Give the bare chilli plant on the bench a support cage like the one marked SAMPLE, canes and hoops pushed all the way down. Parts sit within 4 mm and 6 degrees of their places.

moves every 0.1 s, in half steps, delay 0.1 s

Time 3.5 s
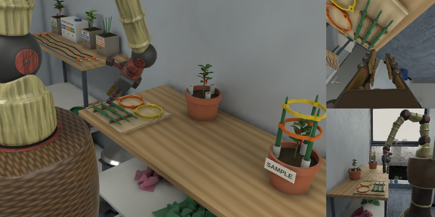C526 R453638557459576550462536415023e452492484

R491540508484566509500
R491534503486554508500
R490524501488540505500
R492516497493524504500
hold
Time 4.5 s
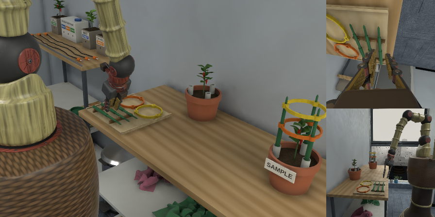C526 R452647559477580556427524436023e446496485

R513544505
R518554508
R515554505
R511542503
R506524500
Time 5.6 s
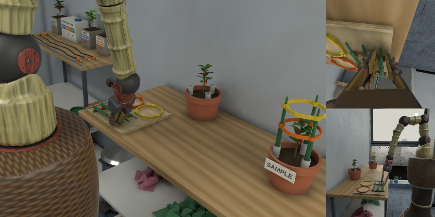C526 R456662562477580556427524436023e452509491

hold
hold
hold
hold
hold
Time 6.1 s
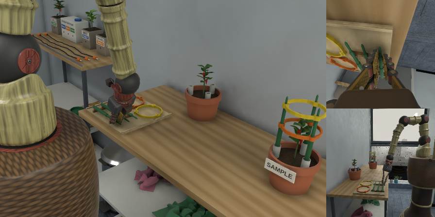C526 R456662562477580556427524436010e451509491

hold
hold
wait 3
R499494496
R500494494
hold
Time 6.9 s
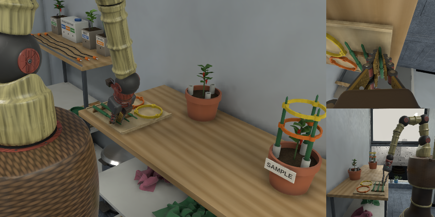C526 R456662561477580556427524436009e451509491

hold
hold
R497472497e492486488
R497448497
R508420506504496504500
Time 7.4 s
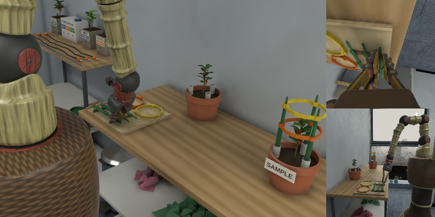C526 R456659561477580556427524436009e451508490

R522412521507490510500
R546412547508478514500
R565422565508468514500
R577428571500458508500
R577428568492454500500
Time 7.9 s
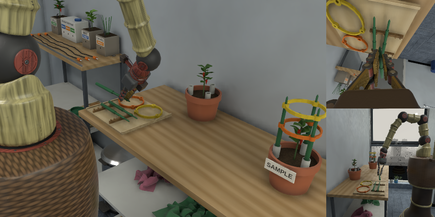C526 R467637573459575552440521423009e461497492

R574426565482452487500
R571428562474452475500
R571430562467456462500
R573434561462464453500
R569436559462474445500
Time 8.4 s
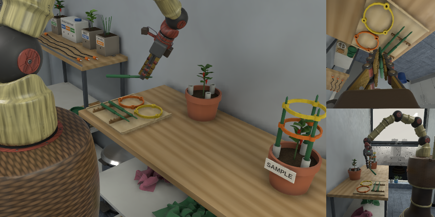C526 R486620590465592515479508403009e463496507

R567440555464482438500
R565440552469488434500
R562442552471494431500
R559444549476500430500
R558446547482502427500
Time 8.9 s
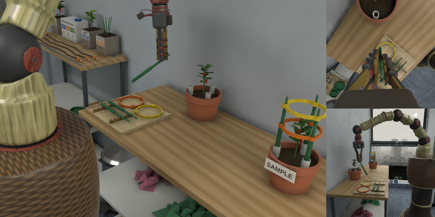C526 R502607603514598488487490401009e454500519

R556448546487504427500
R553448546493506428500
R548452540498506431500
R541458536501506439500
R529468525502504452500
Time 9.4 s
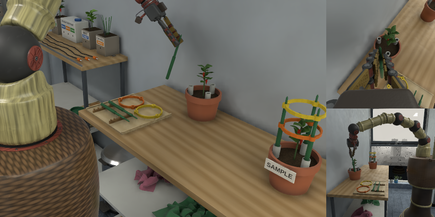C526 R517593616569569478475495403009e442515533

R521476516501502466500
R510486505501500480500
hold
hold
hold
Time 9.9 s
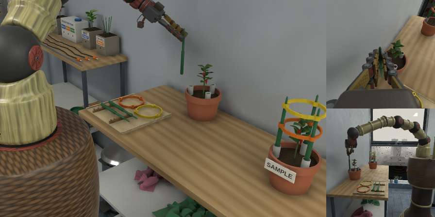C526 R520590619579557478473500404009e440520535

hold
hold
hold
R500498494
hold
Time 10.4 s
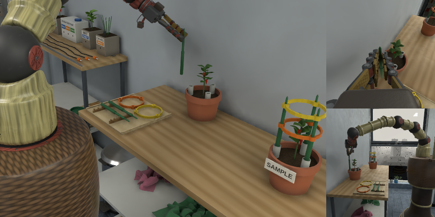C526 R519591619579557478473500404009e440520535

hold
hold
R519496485
R542496475
R565498464
R577500459
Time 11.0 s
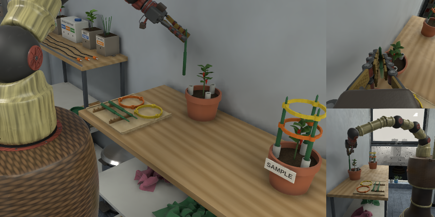C526 R525591616579557478473500404009e444518533

R582498456
R582498456
R577498459501500499500
R568500464
R549500471
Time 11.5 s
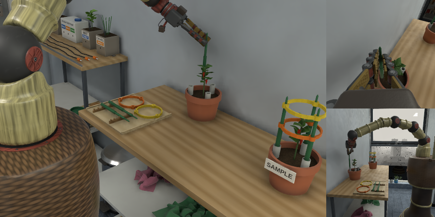C526 R546592606579557478473500404009e455517529

R533502477
R518508484
R507518490
R500526494
R499528496
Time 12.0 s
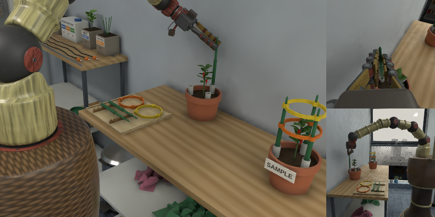C526 R553596603579557478473500404009e457519528

R499530496
R497540494
R497548494
R497548494
R496542493
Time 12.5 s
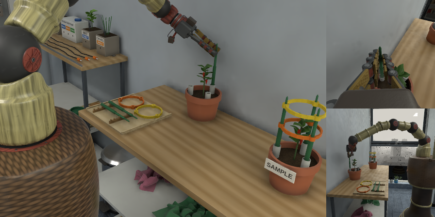C526 R553603603580556478473501404009e458524529

R495536488
R495528488
R496528490
hold
hold
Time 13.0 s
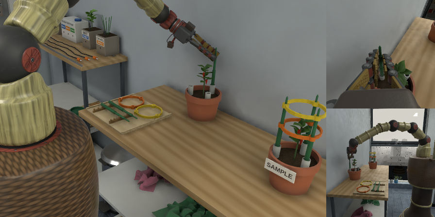C526 R552606603581555479473502404009e458525530

R500512494
R502500496500500506515
R503498497
hold
hold
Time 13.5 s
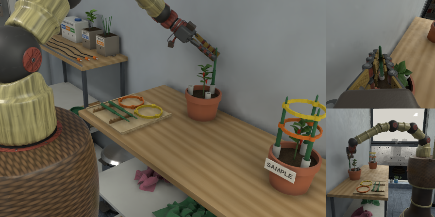C526 R553606603580556478473500404009e458525530

hold
hold
hold
hold
R496494496
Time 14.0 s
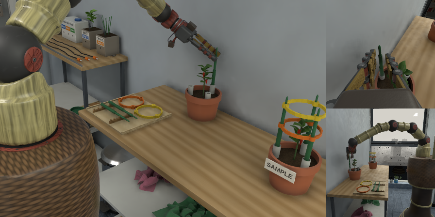C526 R553606603579557478473501404024e458524529

R479480501
R454464507501500501500
R426456509501500513500
R411464501500500527500
R413498483504498548500
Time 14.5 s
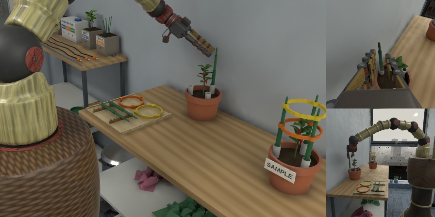C526 R544601605578559479474500404024e454518529

R421532467507498567500
R428552458511496577500
R424554459515496578500
R420554457523498577500
R415552459528502575500
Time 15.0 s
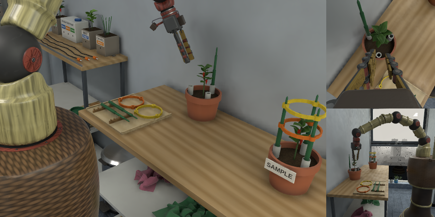C526 R521610597531594487480493402024e458501517

R414554457534506572500
R413556456540510569500
R408560454543518564500
R406560451544526560500
R401564450543534550500
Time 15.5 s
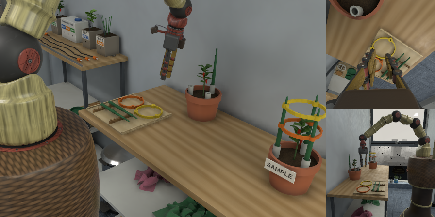C526 R498626586474595518471510405024e467497504

R402566447538542538500
R402568447529546525500
R404568444519544515500
R410566447508538503500
R418560450500532494500
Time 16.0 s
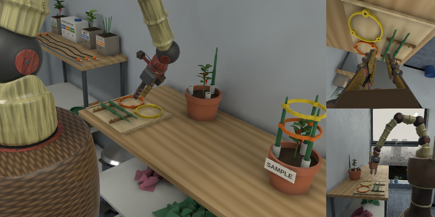C526 R473643573465577553436522426024e462500494

R436546461496522493500
R456532470496514493500
R479514484
hold
hold
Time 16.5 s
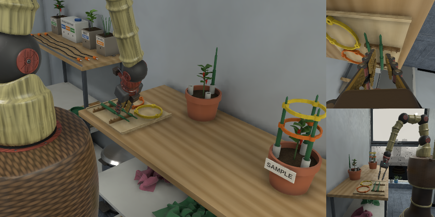C526 R461653566478580556427525436024e453502492

hold
hold
hold
hold
R499496499
hold
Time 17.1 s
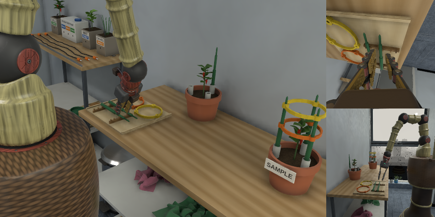C526 R461652567477580556427525436024e453502492

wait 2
R503512500
R506530503
R506542503
R507536505500500500500
R506522500
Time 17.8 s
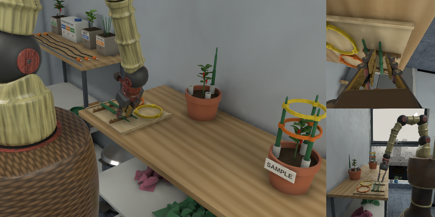C526 R463660568477580556427524436024e456509495

R503510497
hold
hold
hold
R499496499500500500476
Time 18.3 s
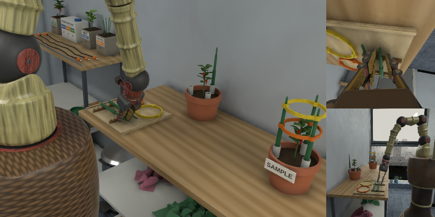C526 R463662568477580556427524436024e456510496

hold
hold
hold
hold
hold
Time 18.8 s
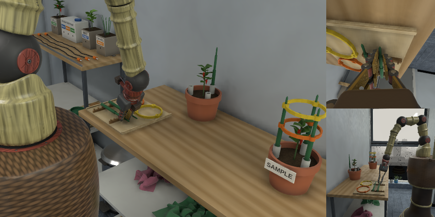C526 R463662568477580556427524436010e456510496

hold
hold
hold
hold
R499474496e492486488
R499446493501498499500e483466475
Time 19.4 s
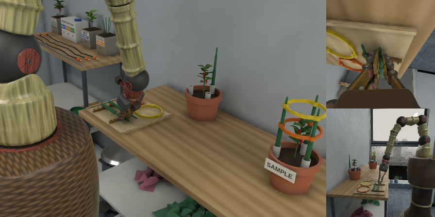C526 R463661568477580556427524436009e456509495

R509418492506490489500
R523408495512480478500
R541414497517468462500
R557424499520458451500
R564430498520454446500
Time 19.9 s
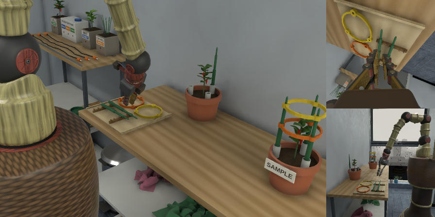C526 R470640567485578561451548427001e449497481

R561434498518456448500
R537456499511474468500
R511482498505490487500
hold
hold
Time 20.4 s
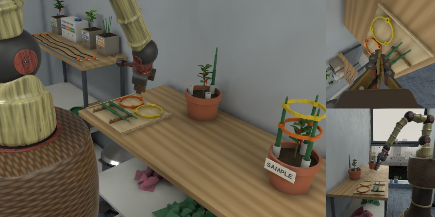C526 R479632567490575565480563425000e447495475

hold
R490502495498506507523
R482512495497512514500
R470522495492518524500
R462530494489524532500
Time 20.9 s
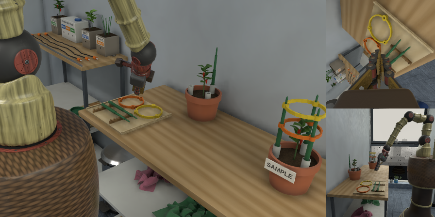C526 R475635567488576564469558425000e448495477

R452538493486530538500
R447542492483534540500
R449538492483532538500
R458532493486528532500
R469524493489522524500
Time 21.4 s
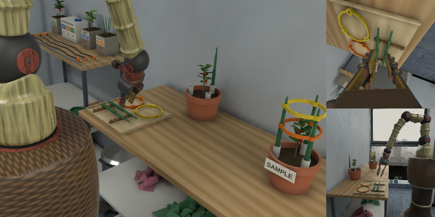C526 R463645566479579557434532432023e450497486

R476514495492514515500
R489504497497508508500
R496500496
R499498496
hold
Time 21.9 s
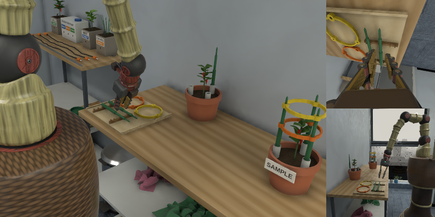C526 R460648565477580556427524436023e451498488

R500498497
R504512499
R506530500
R510546502
R511552503500502500500
R511544503
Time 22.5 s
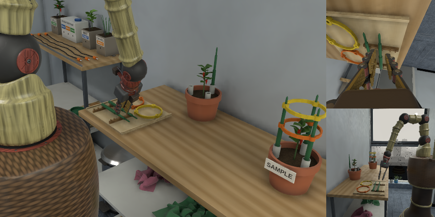C526 R462655566477580556427524436023e454506492

R507532502
R503516500
R500508497
R500502497
hold
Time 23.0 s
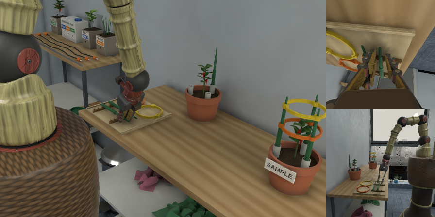C526 R463662567478580556427524436023e455511494

hold
R499496499500500500477
hold
hold
R500496497
hold
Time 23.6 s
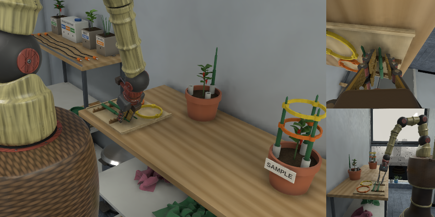C526 R463662567478580556427524436017e455511494

hold
hold
hold
hold
hold
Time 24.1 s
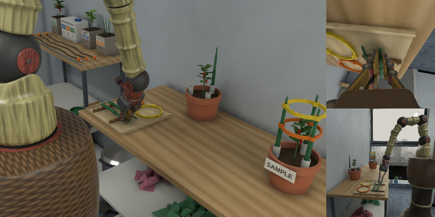C526 R464662567478580556427524436009e455511494

R499472496
R497446494501498499500
R507418493506490489500
R521408494511478476500
R544410497517466462500
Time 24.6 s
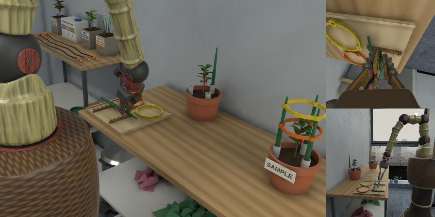C526 R465648566480579557433532433009e452500487

R557422499522458453500
R564430501522454447500
R564430501519454444500
R562430500516456441500
R559430499516458441500
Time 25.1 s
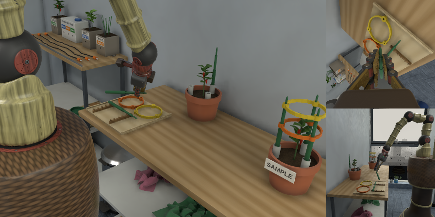C526 R481630567492575566486564425009e446495473

R559430499515458440500
R561430501512458440500e486494467
R562430500511458438500e494486479
R562432500508460438500e496486481
R561432498507462437500e492488480
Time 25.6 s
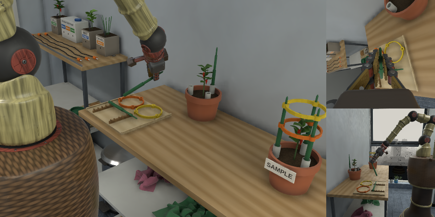C526 R497613568505568573548562439009e442492464

R558432498504462434500e494490481
R558430498501464434500e495490486
R558432498500464435500e499492490
R557436499498468439500
R551442499498472445500e499500490
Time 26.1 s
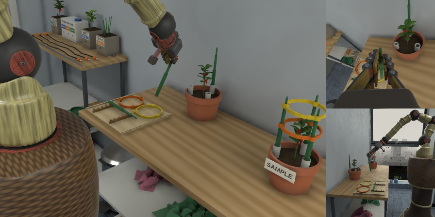C526 R512597568517561578590522463009e440490459

R537456499499480457500e502498496
R524468497500486470500e504498499
R511484498499492484500
hold
R500496497
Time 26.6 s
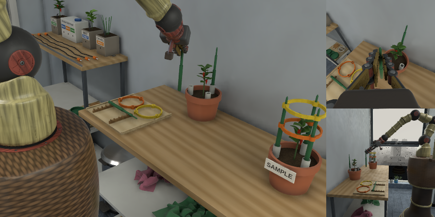C526 R518591568522557579596500474009e440489457

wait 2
R499496496
R503498506
R512498522501500499500
R524502543
R533502559
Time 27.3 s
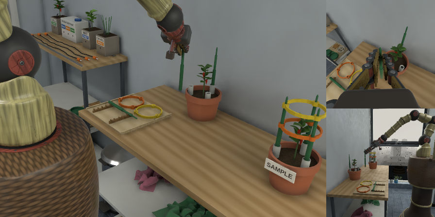C526 R520591573522557579596500474009e443491461

R536504568
R534502569
R532500561
R526500549
R520502536500500497500
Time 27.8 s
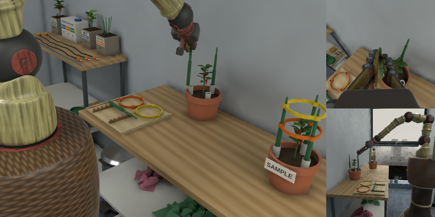C526 R529593590522557579596500474009e452495473

R515504525
R509508513
R503516503
R499522496
R497524494
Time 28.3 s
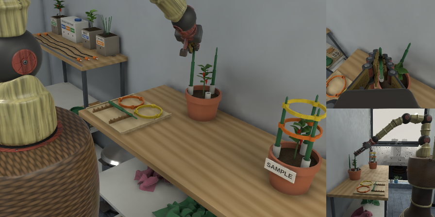C526 R531596594522557579596499474009e455499476

R497528494
R499538496
R499546496
R499546496
R496542493e511526512
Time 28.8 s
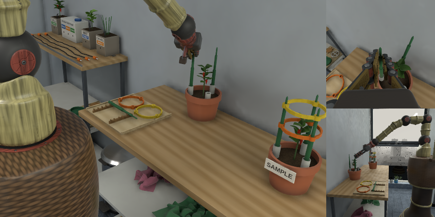C526 R531604594522556580597499474009e456505477

R495538491e510520510
R493530490
hold
hold
hold
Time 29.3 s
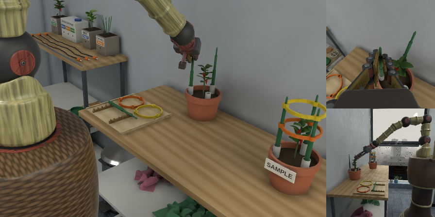C526 R531606594523554581597499474009e456508477

R500512494
R500502497494502503515
R500498497
hold
hold
